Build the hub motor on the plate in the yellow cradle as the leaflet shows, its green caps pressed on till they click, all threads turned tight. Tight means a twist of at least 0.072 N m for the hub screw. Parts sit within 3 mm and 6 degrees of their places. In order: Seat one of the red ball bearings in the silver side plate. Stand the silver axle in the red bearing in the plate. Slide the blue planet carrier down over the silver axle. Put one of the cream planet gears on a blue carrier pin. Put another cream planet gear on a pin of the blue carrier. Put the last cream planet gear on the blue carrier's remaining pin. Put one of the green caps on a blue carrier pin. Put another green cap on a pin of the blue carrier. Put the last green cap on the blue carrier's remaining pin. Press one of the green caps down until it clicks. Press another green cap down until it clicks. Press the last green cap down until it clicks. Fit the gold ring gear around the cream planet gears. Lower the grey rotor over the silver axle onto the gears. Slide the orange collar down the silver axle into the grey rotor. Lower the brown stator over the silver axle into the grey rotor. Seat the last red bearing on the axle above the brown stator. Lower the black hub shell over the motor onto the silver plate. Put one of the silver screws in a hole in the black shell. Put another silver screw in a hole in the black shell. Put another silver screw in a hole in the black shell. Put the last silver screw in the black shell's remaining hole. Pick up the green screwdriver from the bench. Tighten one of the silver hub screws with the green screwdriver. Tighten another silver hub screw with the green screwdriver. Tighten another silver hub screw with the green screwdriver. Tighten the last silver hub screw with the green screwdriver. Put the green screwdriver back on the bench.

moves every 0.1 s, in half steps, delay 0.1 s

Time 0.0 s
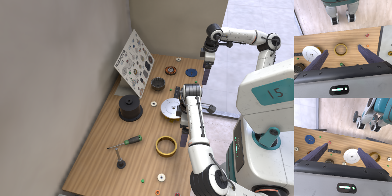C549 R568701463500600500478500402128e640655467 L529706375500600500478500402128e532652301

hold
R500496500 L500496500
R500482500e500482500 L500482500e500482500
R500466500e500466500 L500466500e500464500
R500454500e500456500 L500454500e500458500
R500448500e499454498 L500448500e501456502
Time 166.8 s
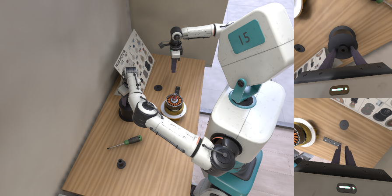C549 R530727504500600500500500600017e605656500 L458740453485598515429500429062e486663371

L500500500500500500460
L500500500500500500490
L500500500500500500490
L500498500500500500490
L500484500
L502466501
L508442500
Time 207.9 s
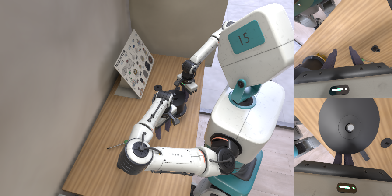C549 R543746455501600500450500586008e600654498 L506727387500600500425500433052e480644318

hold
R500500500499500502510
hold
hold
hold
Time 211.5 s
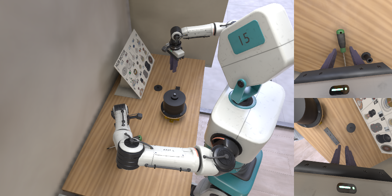C549 R530727505500600500450500586018e605654499 L457758396501600500529499404055e474661329

L500528500
L500516500
L500508500
L500502500
hold
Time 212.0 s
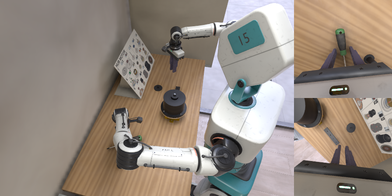C549 R530727505500600500450500586018e605654499 L457764396500600500529500404055e473664330

L500498500502500501460
L500498500502500501460
L500500500500500500460
hold
hold
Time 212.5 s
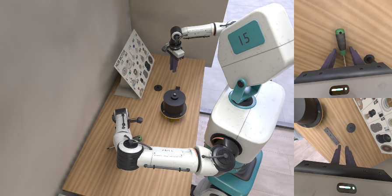C549 R530727505500600500450500586018e605654499 L457764396500600500529500404055e473664330

L500500500500500500462
hold
hold
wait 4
R500490484500502500532 L500482500
R497480464498502501500 L502462501
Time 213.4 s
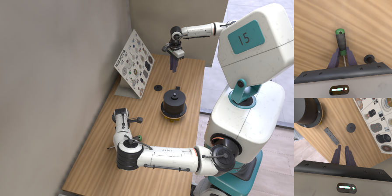C549 R530727505500600500450500587018e605654499 L457764396500600500529500404027e473664330

R496470445496502507500 L509448505502500492500
R496464431495504509500 L520442512505500483500
R494456417492508512500e520474495 L534436520507502475500
R492450409489510516500 L547432525510502470500
R493448405488510520500 L559430533511502466500
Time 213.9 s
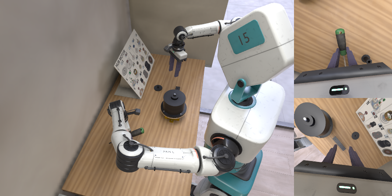C549 R528717486491599496454500589050e608650498 L463748399515599504528500404027e474661327

R491448404490510522500 L568432539510502465500
R490448406490512522500 L575434543510502465500e501494519
R490448406487514523500 L579434546510500465500
R490448406487512523500 L580436547510500465500
R490446406490510522500e511472489 L580440547510502465500
